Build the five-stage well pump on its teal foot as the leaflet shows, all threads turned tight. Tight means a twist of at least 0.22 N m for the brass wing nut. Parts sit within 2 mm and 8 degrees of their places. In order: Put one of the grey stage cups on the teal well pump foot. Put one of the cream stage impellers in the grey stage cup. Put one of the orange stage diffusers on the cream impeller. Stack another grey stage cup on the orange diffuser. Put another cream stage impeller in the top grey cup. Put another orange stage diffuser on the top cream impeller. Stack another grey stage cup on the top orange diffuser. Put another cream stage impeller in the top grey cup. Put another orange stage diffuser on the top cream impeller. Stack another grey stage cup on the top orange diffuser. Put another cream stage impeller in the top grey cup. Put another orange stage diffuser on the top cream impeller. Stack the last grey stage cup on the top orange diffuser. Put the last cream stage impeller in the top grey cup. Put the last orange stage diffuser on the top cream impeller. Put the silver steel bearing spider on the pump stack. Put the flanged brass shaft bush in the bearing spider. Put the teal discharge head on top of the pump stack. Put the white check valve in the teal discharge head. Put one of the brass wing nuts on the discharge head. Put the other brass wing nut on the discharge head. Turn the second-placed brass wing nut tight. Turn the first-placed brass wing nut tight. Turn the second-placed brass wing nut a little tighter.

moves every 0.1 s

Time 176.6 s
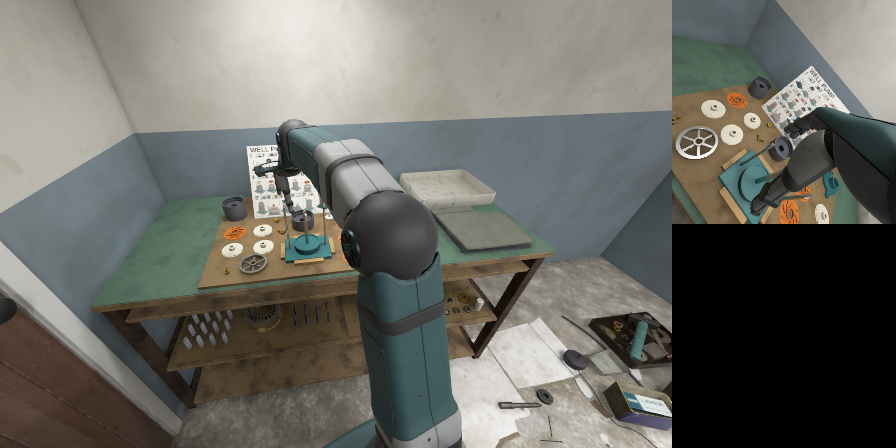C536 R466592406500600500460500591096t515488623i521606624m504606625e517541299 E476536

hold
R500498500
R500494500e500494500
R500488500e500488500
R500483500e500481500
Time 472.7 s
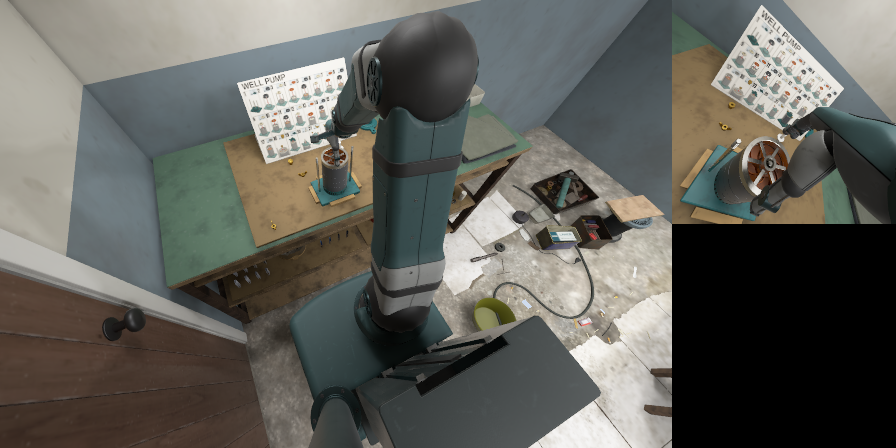C560 R500643402500600500481500598096t515488622i521602625m504607625e523533309 E476560

R500497500
hold
hold
hold
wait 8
R494500506500498500500t500504501i499500500m500497500
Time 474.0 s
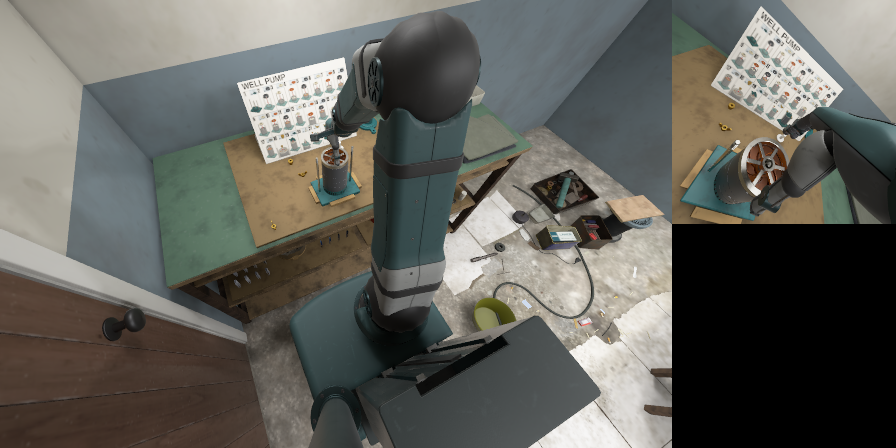C560 R500642402500600500481500598096t515488623i521602626m504607625e523532309 E476560

R486501514500497500500t500519502i500491500m500487500
R475503525500496500500i500491500
R467504534500495500500t500515501i500491499m500488500
R462504539500495500500t500512500i500492499m500488500
R459506540500495500500t500506500i500490500m500488500
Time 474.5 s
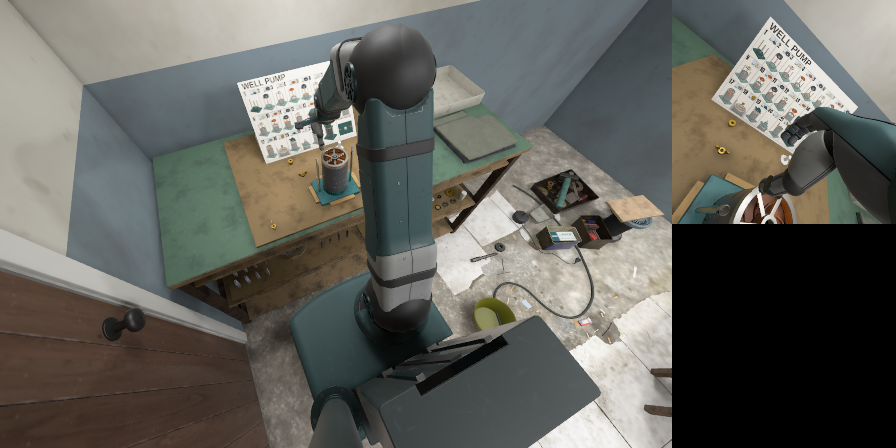C560 R485644418500600500473501596064t515509625i521588625m504589625e517539320 E476560

R457511537501495500500t500506500i500489500m500488500
R457517533501494500500t500506500i500498500m500501500
R457526526501494500500t501520497i500492499m500498499
R459535520501495501500t500503500i500496500m500498500
R462542513501495501500t501512498i500487499m500490499
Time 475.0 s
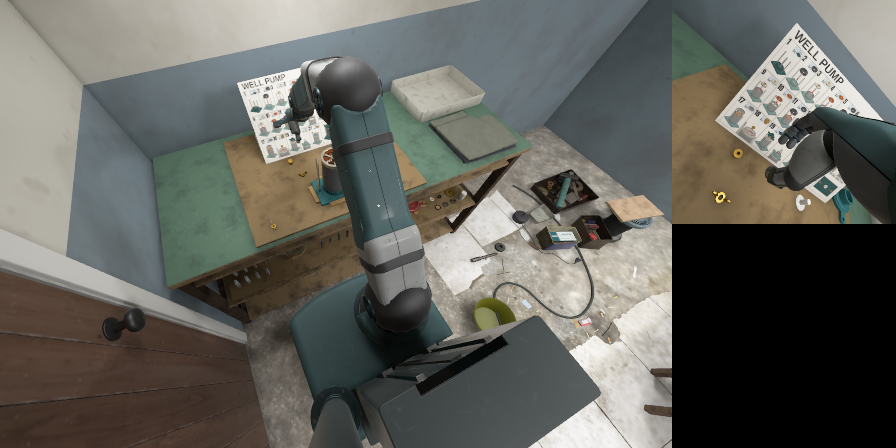C560 R464656432500600500463500593042t516522624i521577625m504581625e507555336 E476560

R467546509501496501500t499491501i500501500m500497501
R475550505500497500500
R482550503500498500500
R491538501
R496523500
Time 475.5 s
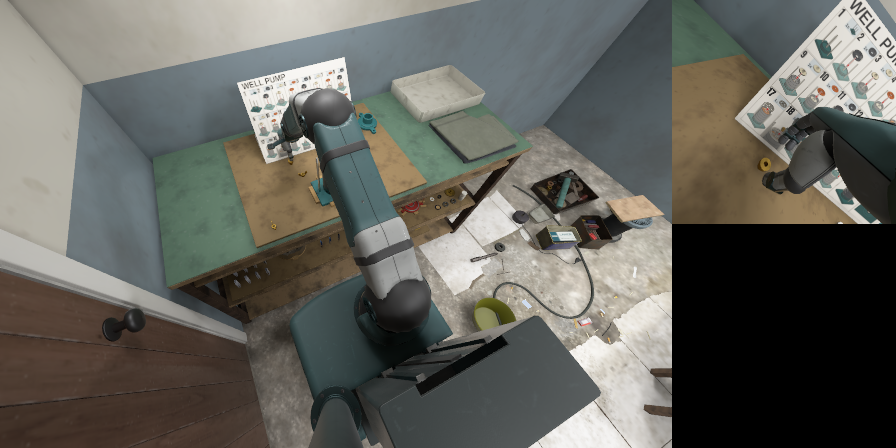C560 R455679434500600499459501591049t515515624i521578625m504579626e499572345 E476560

R499511500
R500507500501500500500
R500503500
R500502499
R500500500500500500500
R500500500
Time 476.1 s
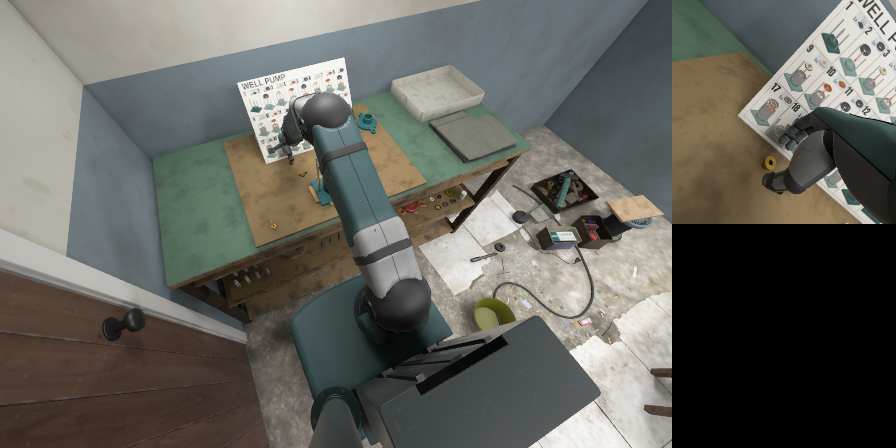C560 R454681434500600500459500591049t515515624i521579625m504579626e498574346 E476560

hold
hold
R500505500t500506500i500495500m500494500
R501511500
R501515500
R501514501t500501500i500500501m500499500
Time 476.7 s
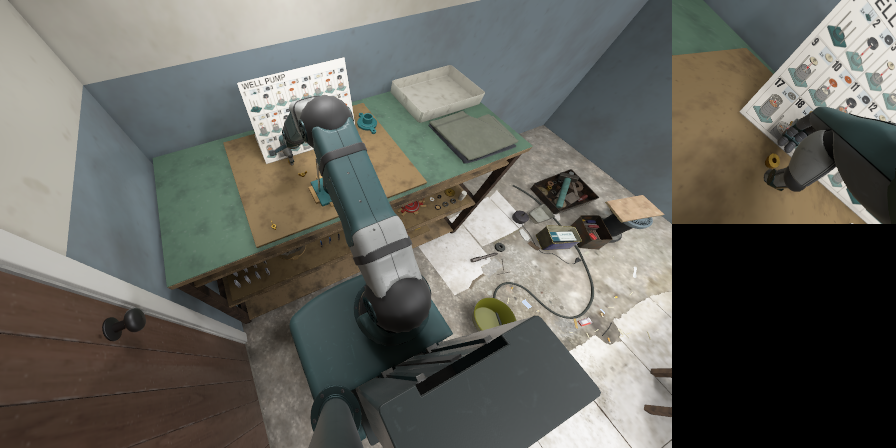C560 R455685434500600500459500591039t515520624i521574625m504573626e498576347 E476560

R500512500t501507499i500496500m500497499
R500509500t500502500i500497500m500498500
R500505500t501507499i500494499m500496499
Rt500499500i500499500m500500501
R500500500i500501500m500501500
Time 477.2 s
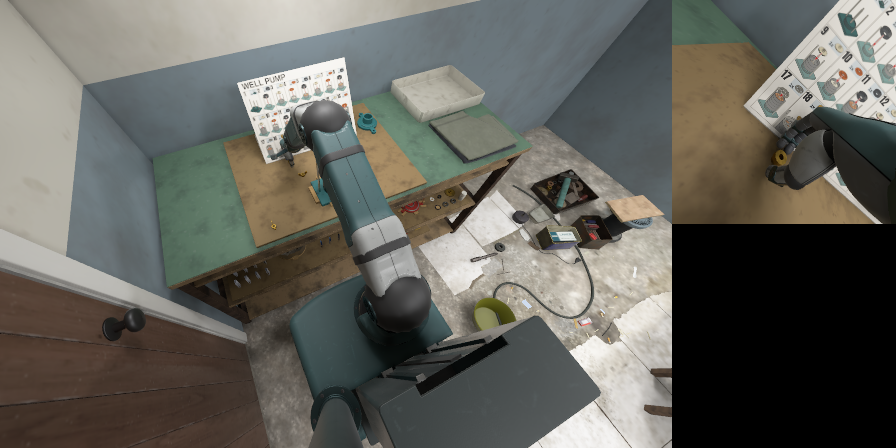C560 R455689434500600500459500591031t516525624i521570625m504571625e497579348 E476560

hold
hold
hold
Rt500504500i500496500m500495500
hold
Ri500496500m500495500
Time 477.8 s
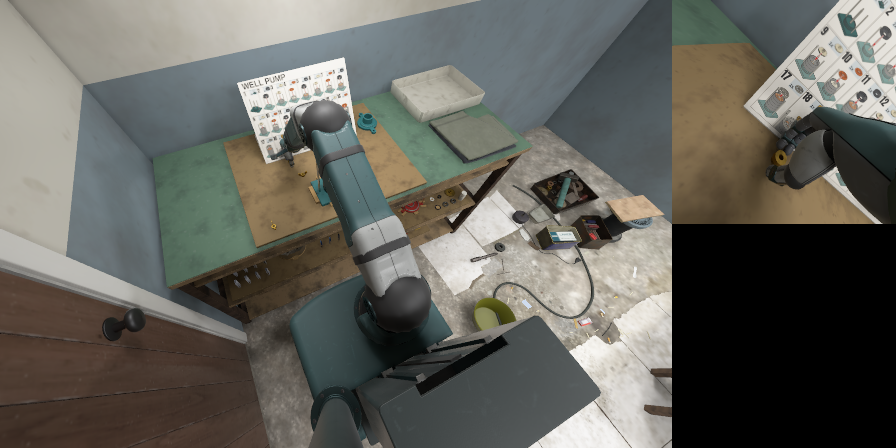C560 R455689434500600500459500591027t516526624i521568625m504568625e497579348 E476560

Rt500503500i500496500m500495500
Rt500503500i500496500m500495500
Ri500496500m500495500
Rt499503500i500495500m500495500
Rt499503500i500495500m500495500
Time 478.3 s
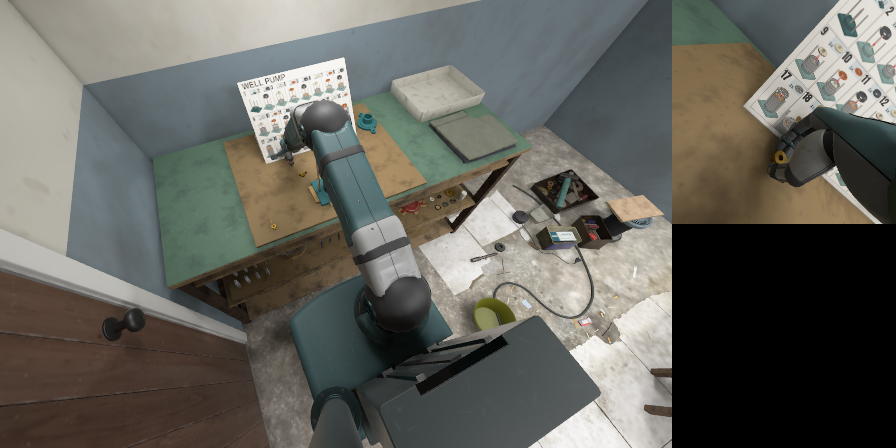C560 R455689434500600500459500591017t515530624i521562625m504561626e497579348 E476560

Rt500503500i500495500m500500499
Rt500499500i500499500m500499499
Rt501503499i500498499m500498499
Rt501506498i500496498m500496499
Rt500505499i500497499
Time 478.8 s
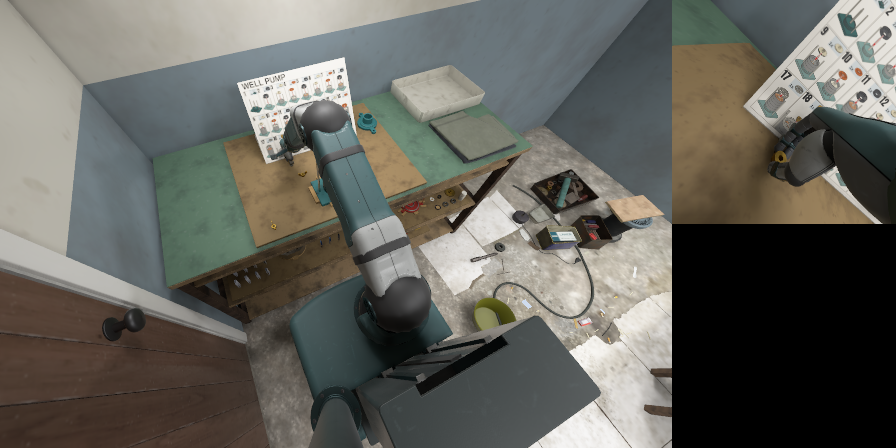C560 R455689434500600500459500591015t515531624i521561625m504561625e497579348 E476560

Rt500505499i500496499
hold
hold
R500493500
R501484499
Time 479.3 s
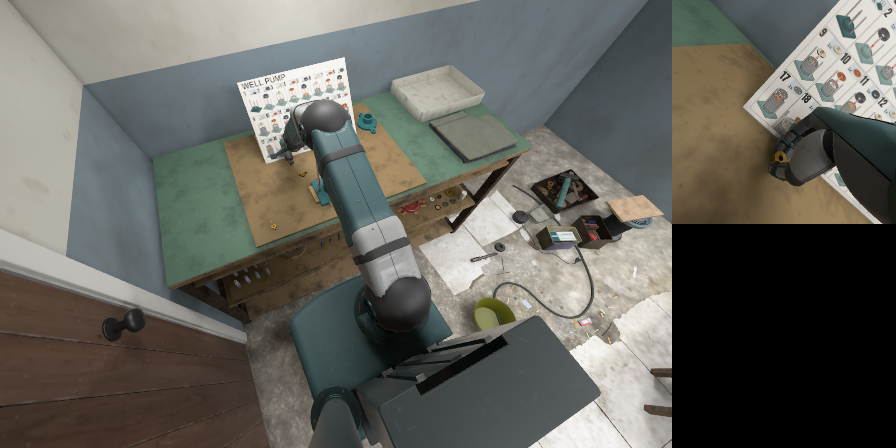C560 R455687434500600500459500591014t515531624i521560625m504560625e497579348 E476560

R507472493500501500500
R513465487
R519461481500502500500t500506499i499496499m500496499
R523461477500502500500t500507499i499495499
R525461475500502500500t500509498
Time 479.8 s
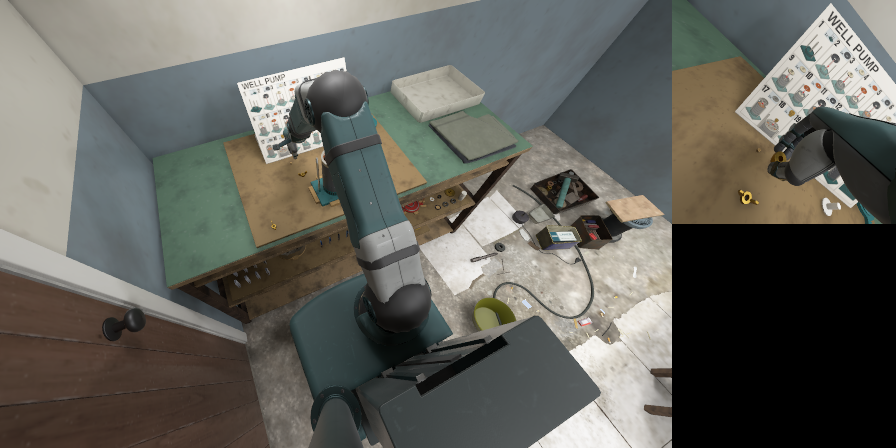C560 R463669426500600501462499592014t515531624i521560625m504560625e502561340 E476560

R525461474499502500500t501510497i500495498m501496498
R524461474499502500500
R525461475499503500500
R528463475499503500500m500495498
R530465475499504499500
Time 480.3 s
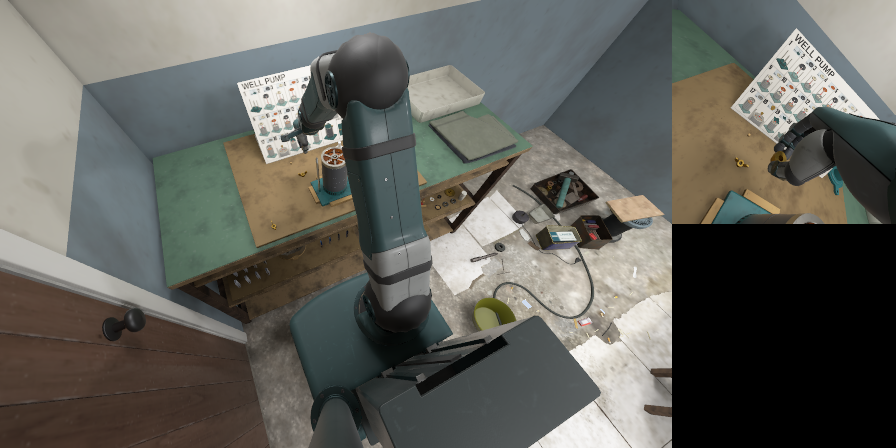C560 R476650413500600501466499594013t516531624i521560625m504560625e512543324 E476560

R535471476499505499500
R540477478500506500500
R544486482500507500500
R543493485499508500500
R533498490499506499500
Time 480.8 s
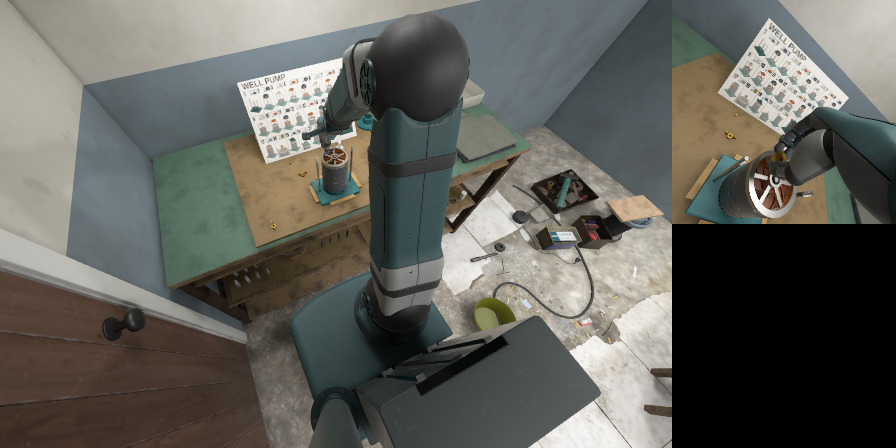C560 R496641403499600500478499598013t516531624i521560625m504560625e521533310 E476560

R521500495499504499500
R512501498t499507498i499496499
R507501500t499505499i500497500m501496499
hold
R502500500i500496499
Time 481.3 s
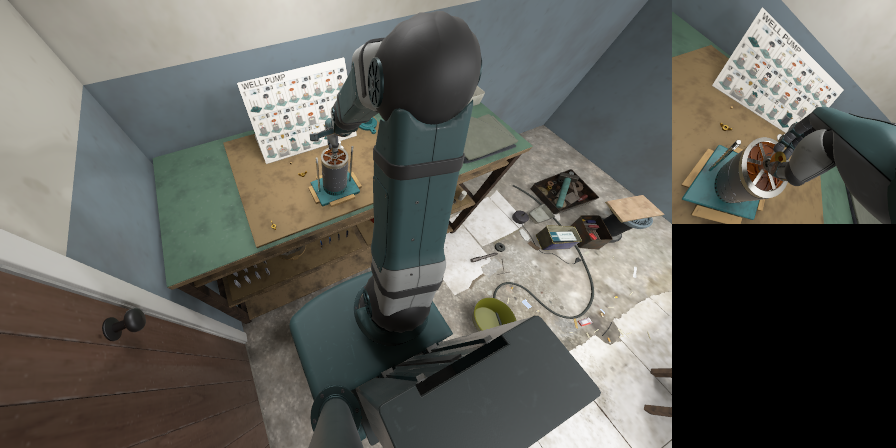C560 R500642402500600500480500598014t515530624i521560626m504560626e523532308 E476560

Rt500507498
hold
hold
R500506501
R500511502
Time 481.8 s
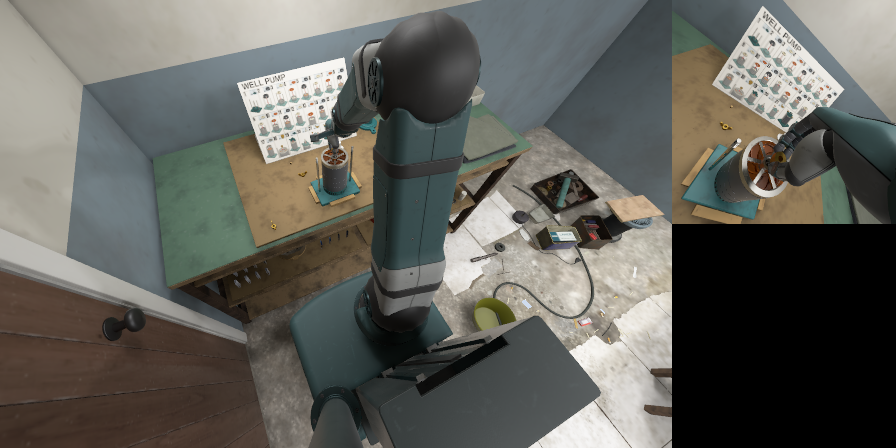C560 R500643402500600500480500598014t515531624i521559625m505560626e523532309 E476560

R500513502
R500511501
R500508499
R500506500
hold
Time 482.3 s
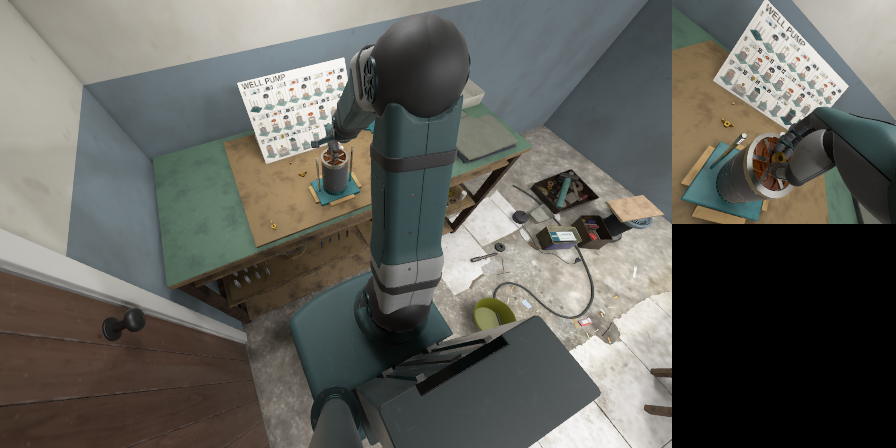C560 R500648402500600500480500598014t515531624i521559625m505560626e522534312 E476560

R500502500
hold
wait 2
Rt501503499i500499499m500498499
Rt500501500i500499500m500499500
Rt500498500i500502500m500502500
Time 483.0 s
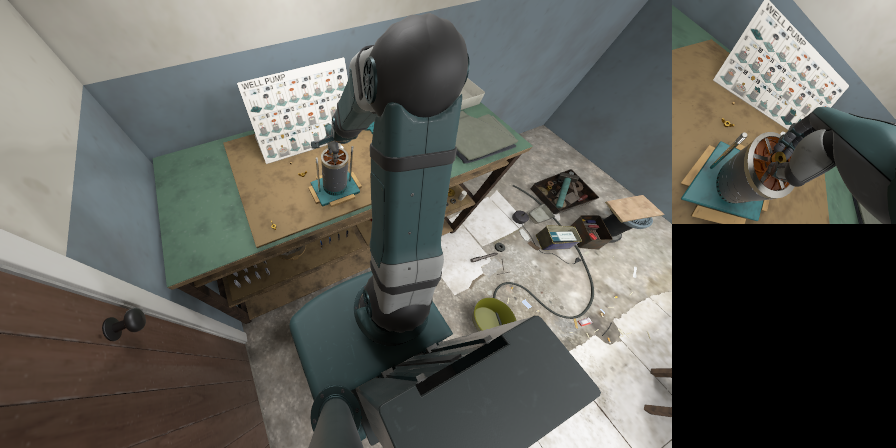C560 R500648402500600500480500598015t515530624i522560625m504560626e522534312 E476560

Rt500496500i500504500m500504500
Rt500492500i500510500m500511500
Rm500510499
Rt500497500m500506499
hold
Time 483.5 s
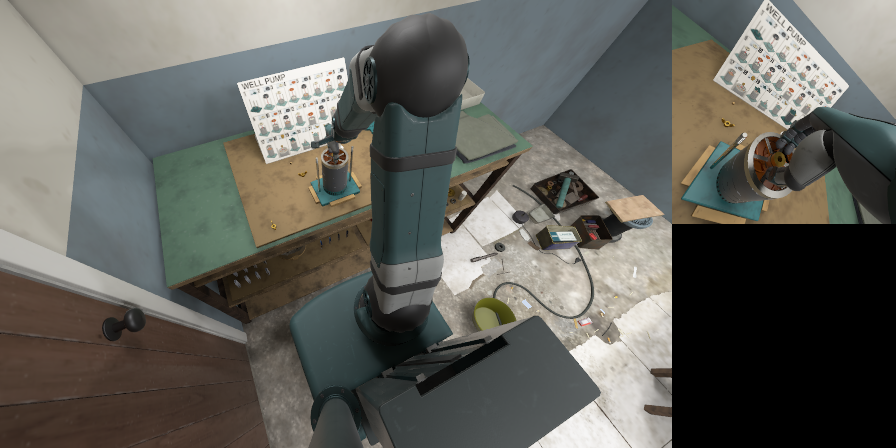C560 R500648402500600500480500598033t515522624i522570625m504571625e522534312 E476560

hold
R500499500
R500497500
R500493500
R500489500
R500484500
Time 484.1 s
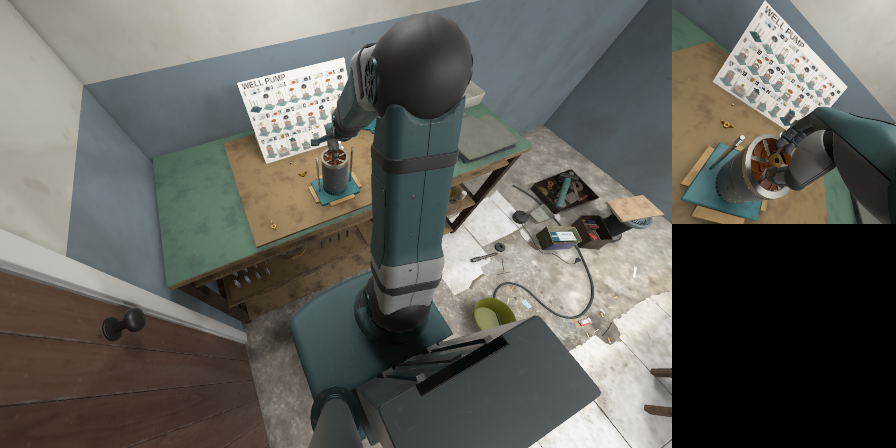C560 R500645402500600500480500598032t515523624i522570625m504570625e522533311 E476560

R500484500
R500486500
R500491500
R500495500
R500498500
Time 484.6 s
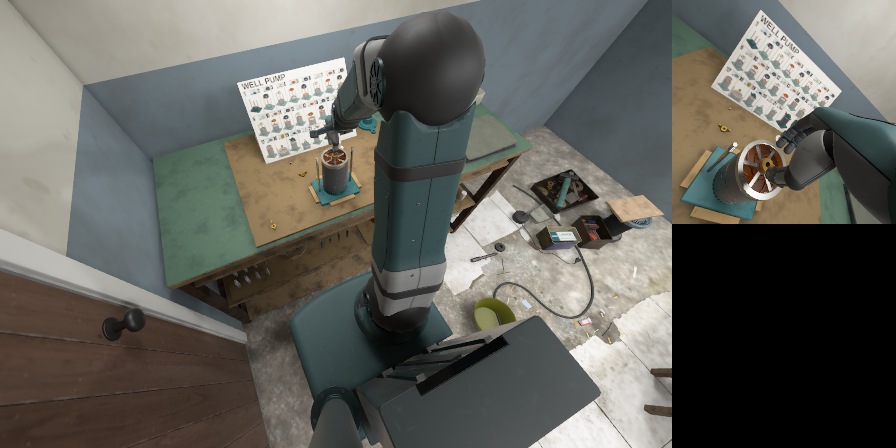C560 R500639402500600500480500598032t515523624i522570625m504570625e523532307 E476560

R500499500
hold
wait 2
Rt500499500i499502500m500499500
Rt500492502i498510502m500491496
Rt500479502i497523502m501479479
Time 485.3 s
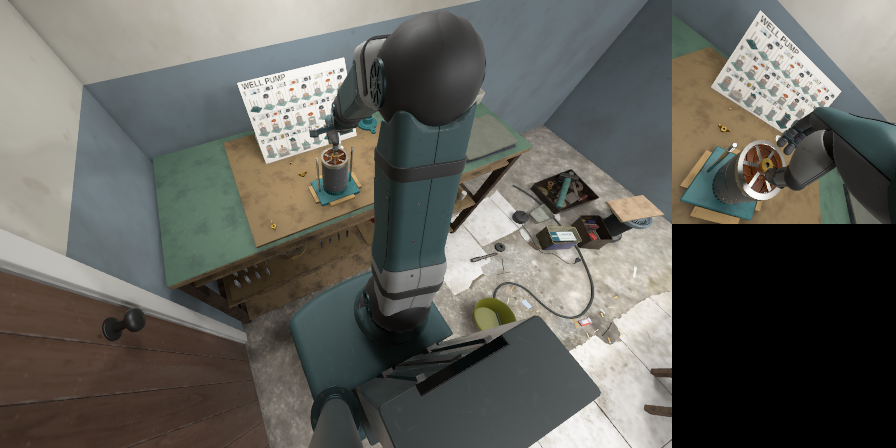C560 R500639402500600500480500598037t515519625i520576627m504565623e523532307 E476560

Rt500471500i495529499m501477463
Rt501473497i496525496m501483458
Ri498514496m501493470
Rt500491498i498506498m501498486
Rm500500494
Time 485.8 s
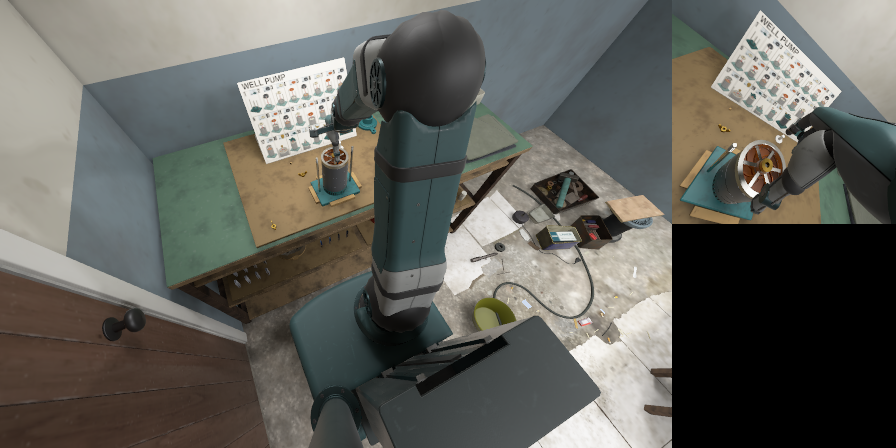C560 R500639402500600500480500598070t515489623i516605624m506544576e523532307 E476560

Rm500500498
R501500500t500506501i500497501
R503501505501502501500t500517502i500489502
R505502513502504502500t500516501i500489501
R510504525503508505500t500513500i500487500
R515506537504513507500t500509500i500489500
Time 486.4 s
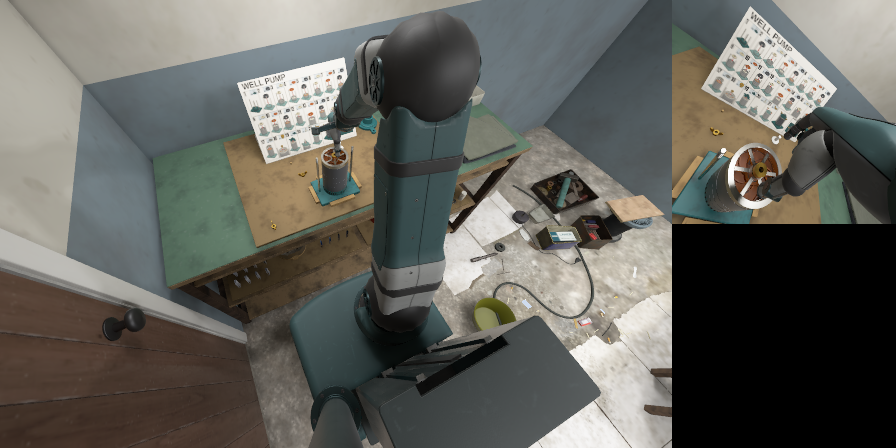C560 R502640408497600502486497599049t515504624i515593625m506544574e523533311 E476560

R519508544505515509500t500503500i500498500
R521508548506515509500t500511500i500492501m500500499
R522509549507515510500t500502500i500498500m500499500
R523511549507516510500t500506500i500493500m500500499
R523513549507515511500t500497500i500500499m500500501
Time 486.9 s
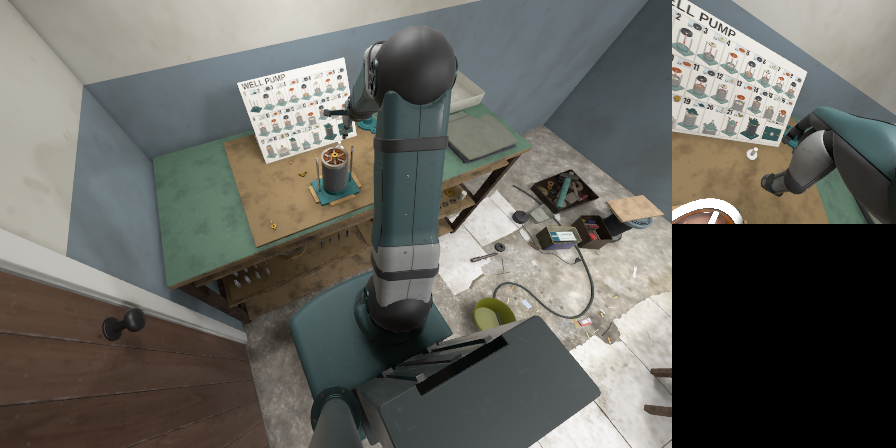C560 R511644432483597514514488598036t515513625i515584626m506543574e525542327 E476560

R523515550508515511500i500499500
R523517549508514511500
R523519548508513511500
R523522548508513511500
R523524547508512511500
